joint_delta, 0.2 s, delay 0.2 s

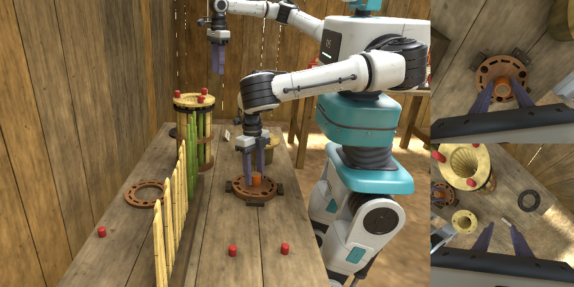R joints 119 56 -113 83 105 -94 -6, 498 -382 349, 0 0 -100, 51 -86 0, 48. L joints 78 6 -113 93 82 -72 48, 331 1 48, -10 9 -99, -68 -73 0, 53. Torso joints 391. Base. Camera 399 957 608, 7 -91 -41, -100 -8 2

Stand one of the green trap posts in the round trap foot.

R500499500500500500501500 L574541540564553462500475 B500500500
